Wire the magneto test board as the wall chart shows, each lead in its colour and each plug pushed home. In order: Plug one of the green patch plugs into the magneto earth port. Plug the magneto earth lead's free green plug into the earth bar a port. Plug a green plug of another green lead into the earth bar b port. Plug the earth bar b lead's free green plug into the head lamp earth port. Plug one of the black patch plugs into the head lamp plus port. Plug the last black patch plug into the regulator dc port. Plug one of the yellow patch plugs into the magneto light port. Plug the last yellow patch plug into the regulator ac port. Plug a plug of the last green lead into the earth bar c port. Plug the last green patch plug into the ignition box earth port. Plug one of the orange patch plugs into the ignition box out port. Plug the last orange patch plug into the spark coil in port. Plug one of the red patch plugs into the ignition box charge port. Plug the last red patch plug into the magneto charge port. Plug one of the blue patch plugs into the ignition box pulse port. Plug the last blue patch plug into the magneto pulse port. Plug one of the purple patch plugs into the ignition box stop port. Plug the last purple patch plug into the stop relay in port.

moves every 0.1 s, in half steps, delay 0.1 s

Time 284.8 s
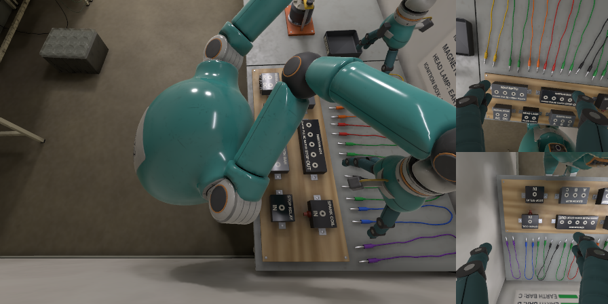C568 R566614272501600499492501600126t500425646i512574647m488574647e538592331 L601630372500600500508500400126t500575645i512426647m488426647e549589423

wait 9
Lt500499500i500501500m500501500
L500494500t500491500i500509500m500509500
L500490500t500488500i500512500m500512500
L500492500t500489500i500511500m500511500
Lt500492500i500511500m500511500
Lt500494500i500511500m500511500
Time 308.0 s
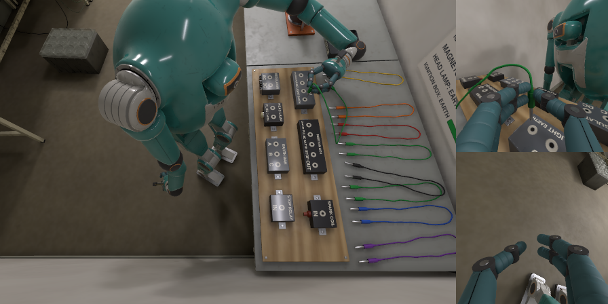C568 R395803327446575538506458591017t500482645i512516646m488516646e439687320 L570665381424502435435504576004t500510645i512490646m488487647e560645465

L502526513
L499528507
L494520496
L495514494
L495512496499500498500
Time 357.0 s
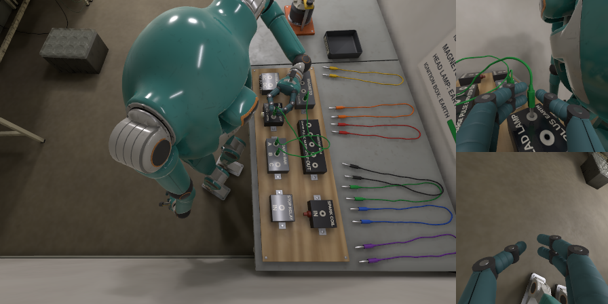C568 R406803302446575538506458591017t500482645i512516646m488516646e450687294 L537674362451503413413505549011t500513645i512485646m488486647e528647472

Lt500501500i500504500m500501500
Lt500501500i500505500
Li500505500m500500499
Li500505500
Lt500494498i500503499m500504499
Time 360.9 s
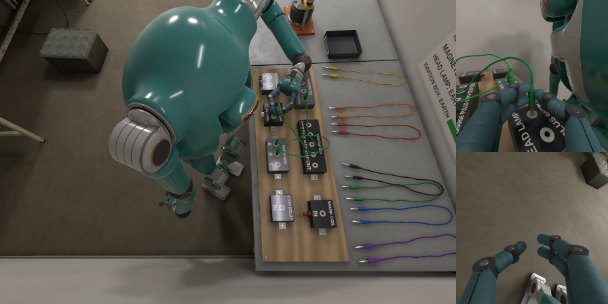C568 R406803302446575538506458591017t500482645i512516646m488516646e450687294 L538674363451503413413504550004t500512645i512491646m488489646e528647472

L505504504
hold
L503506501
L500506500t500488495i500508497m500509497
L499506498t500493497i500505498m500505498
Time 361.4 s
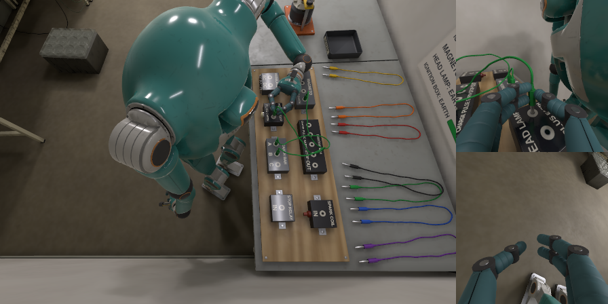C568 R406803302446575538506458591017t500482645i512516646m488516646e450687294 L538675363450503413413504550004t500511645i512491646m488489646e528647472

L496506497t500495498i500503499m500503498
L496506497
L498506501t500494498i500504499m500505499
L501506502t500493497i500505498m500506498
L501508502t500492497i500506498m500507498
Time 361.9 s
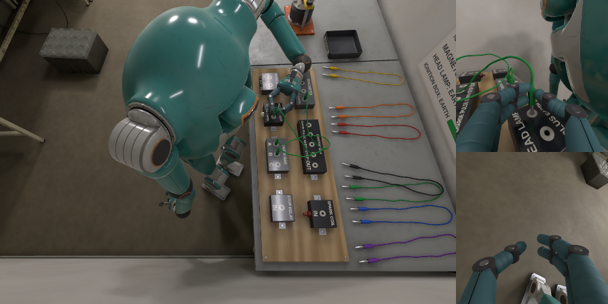C568 R406803302446575538506458591017t500482645i512516646m488516646e450687294 L538675363451503413413504550005t500512645i512490646m488488647e528648472

L503508501t500491496
Li500507497m500508497e505496502
Lt500490496i500508497
hold
Lt500489495i500509496m500509496
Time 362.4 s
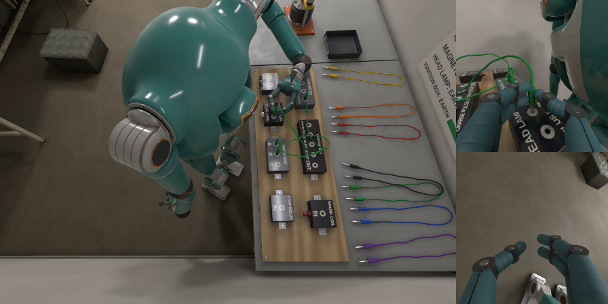C568 R406803302446575538506458591017t500482645i512516646m488516646e450687294 L538675363451503413413504550004t500511645i512491646m488489646e528647472

hold
L497502499
L495500498
L496502497
hold
L497504499
L498506501t500488494i500510496m500510496
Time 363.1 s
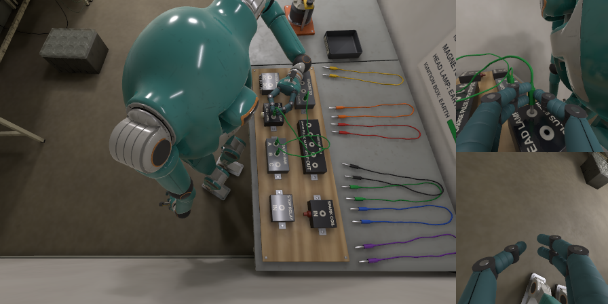C568 R406803302446575538506458591017t500482645i512516646m488516646e450687294 L538675363451503413413505550004t500511645i512491646m488489646e528647472

L501506502
L502506504t500487494i500511496m500511496
hold
L501506502
L499506498t500490496i500509496m500510496
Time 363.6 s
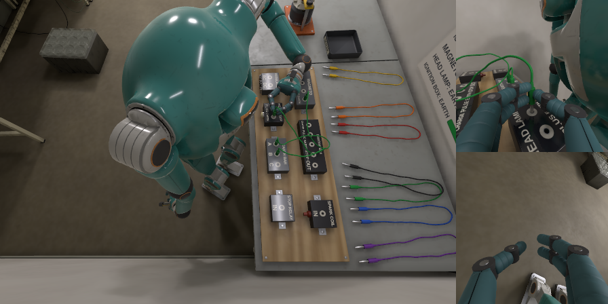C568 R406803302446575538506458591017t500482645i512516646m488516646e450687294 L538675363451503413413504550003t500510644i512491646m488489646e528647472

Lt500495498i500506497m500506498
L496506497t500498499i500504498m500504499
hold
L497508499
hold
L498508501
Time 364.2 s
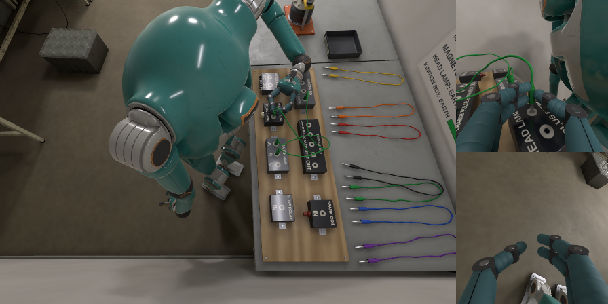C568 R406803302446575538506458591017t500482645i512516646m488516646e450687294 L538675363451503413413505549004t500511645i512490646m488489647e528647472

hold
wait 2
L497502499
L496500497t500497499i500504499m500503499
L496500497t500499500i500501500m500501500
Lt500501500i500499500m500499500
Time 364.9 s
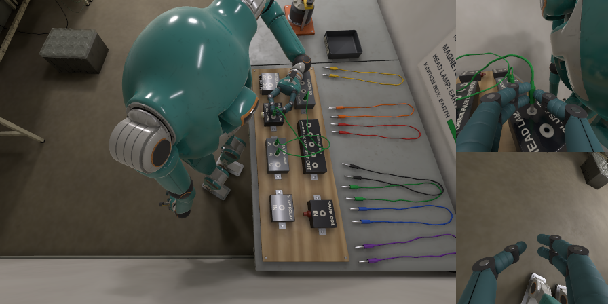C568 R406803302446575538506458591017t500482645i512516646m488516646e450687294 L538675363451504413413504549005t500512645i512490646m488488647e528647472

Lt500502500i500498500m500498500
Lt500503500i500497500m500497500
hold
hold
hold
L500498500502500499500
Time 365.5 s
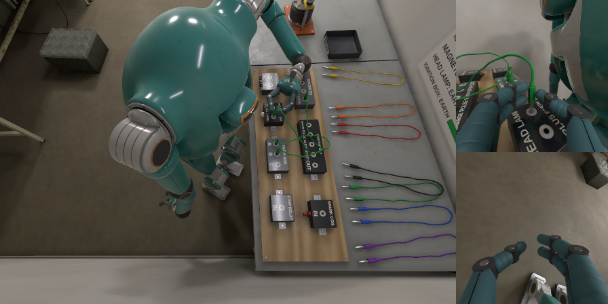C568 R406803302446575538506458591017t500482645i512516646m488516646e450687294 L538676363451504413413504550011t500514645i512487646m488486647e528647472

L499486498511500495500
L496478497518500491500t500497501i500504500m500505500
L497486499512500494500t500496501i500505500m500506500
L498498501t500496500i500505500
Lt500501500i500505500m500500499
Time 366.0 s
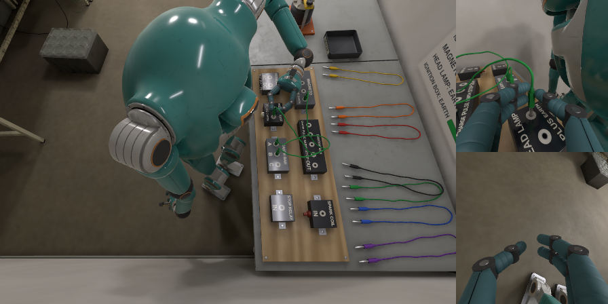C568 R406803302446575538506458591017t500482645i512516646m488516646e450687294 L537673363451514414413504550007t500513646i512490647m488487648e531641475

L500504500t500492497i500505498m500508497
Lt500478489i500515493m500519492
Lt500467479i500524486m500528486
L500504500t500465476i500527484m500530483
L498506501t500470481i500524487m500527486
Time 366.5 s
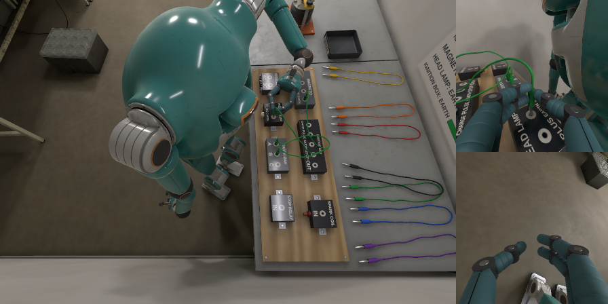C568 R406803302446575538506458591017t500482645i512516646m488516646e450687294 L538673363451513414413504550000t500506643i512494645m488490647e531641475

L496508497t500477485i500521488m500523487
L496510497t500476485m500524487
L496512497t500476484i500522487
L495514496t500475484m500525486
L495514496
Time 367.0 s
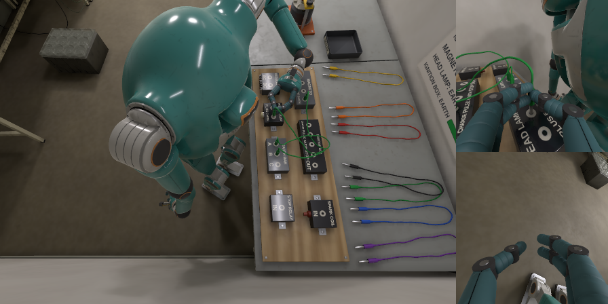C568 R406803302446575538506458591017t500482645i512516646m488516646e450687294 L538673363451512414413504550000t500505642i512493646m488491646e531641475

L495516496t500474482i500524486m500526485
L495516494
Lt500478486i500521488m500523488
Lt500482489i500518490m500520490
Lt500485492i500515492m500517492
Lt500489495i500512494m500514494
Lt500493497i500509496m500511496
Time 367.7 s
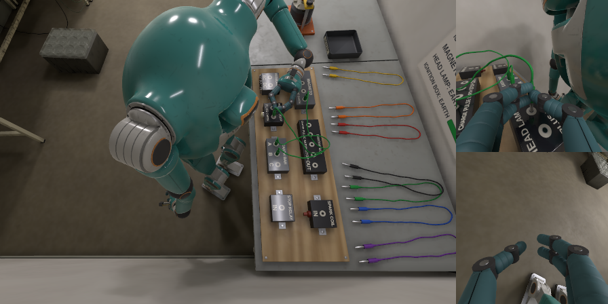C568 R406803302446575538506458591017t500482645i512516646m488516646e450687294 L538674364451512414413504550000t500504642i512493646m488492646e530642474

Lt500495498i500507497m500509496
L495506496502500499500t500499500i500503498m500505498
L499498498500500500500t500509502i500495500m500496500
L499496498t500515503i500489501m500491500
Lt500515503i500488502m500489501
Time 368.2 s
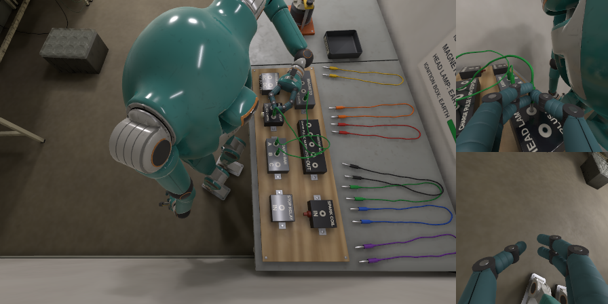C568 R406803302446575538506458591017t500482645i512516646m488516646e450687294 L538674363451512414413504550005t500511644i512490646m488489646e530642474

Li500492501
Lt500503501m500496501
Lm500499500
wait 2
L498502492497500499500t500497499i500502499m500502499
L495502485t500491497i500507498m500507498
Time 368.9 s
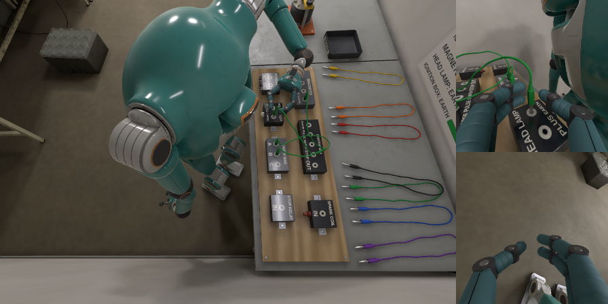C568 R406803302446575538506458591017t500482645i512516646m488516646e450687294 L538673363451512414413504550020t500519646i512482647m488482646e530642474

L495502489499500498500t500495500i500505500m500504500
Lt500497501m500503501
L500500500t500501501i500503501m500502501
Lt500503500i500504500m500504500
Li500505500m500505500
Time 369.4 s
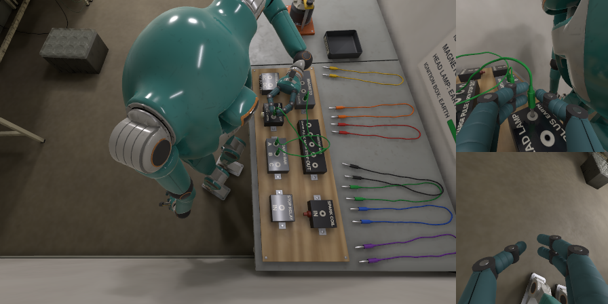C568 R406803302446575538506458591017t500482645i512516646m488516646e450687294 L537674361451512414413505550010t500514645i512488647m488486647e530643474

Li500505500m500505500
Li500505500m500499500
Li500505500
Lt500492497i500505497m500507497
Lt500483493i500511494m500514494
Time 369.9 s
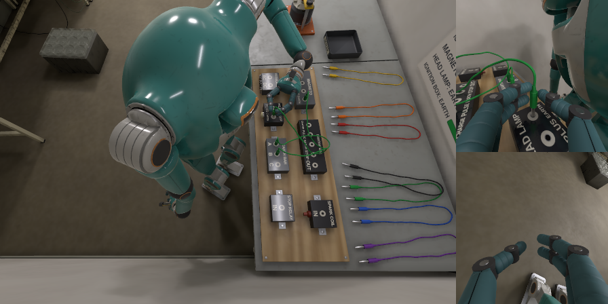C568 R406803302446575538506458591017t500482645i512516646m488516646e450687294 L537674361451512414413505550010t500517645i512493647m488488647e531643474

Lt500477489i500516491m500519492
hold
hold
hold
hold
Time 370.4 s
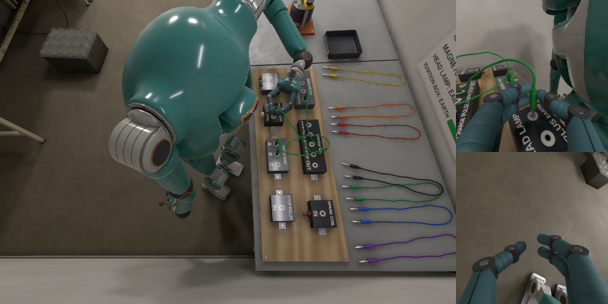C568 R406803302446575538506458591017t500482645i512516646m488516646e450687294 L537674361451512414413505550005t500515644i512494646m488491646e531643474

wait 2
L502500504494500505500t500475487i500519490m500520490
L505500504491500509500t500474486i500520489m500521489
L504500503492500506500
L500502500
L500504500500500500500
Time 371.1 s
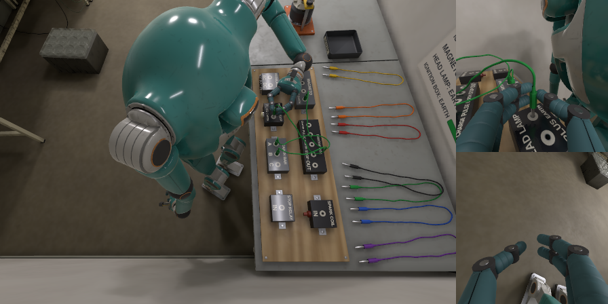C568 R406803302446575538506458591017t500482645i512516646m488516646e450687294 L538674362451505413413504549005t500514644i512494646m488491646e529646472

L500504500
L501504502
L501504502
L500506500
hold
L500506500
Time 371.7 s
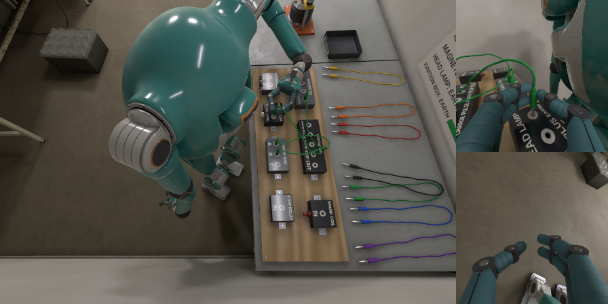C568 R406803302446575538506458591017t500482645i512516646m488516646e450687294 L538674362451505413413504550005t500514644i512494646m488491646e529647472

L500508500
hold
L501508502
hold
L501508502
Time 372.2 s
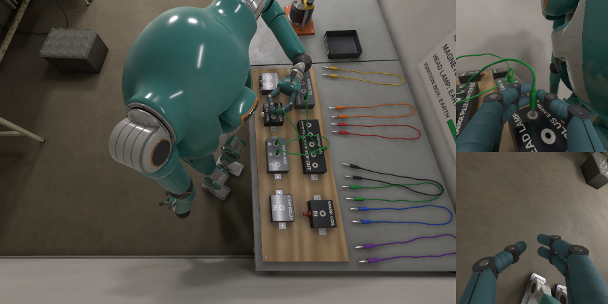C568 R406803302446575538506458591017t500482645i512516646m488516646e450687294 L538674362451505413413504550005t500514644i512494646m488491646e529647472

hold
L501508502
hold
hold
hold
Lt500480491i500513493m500515493
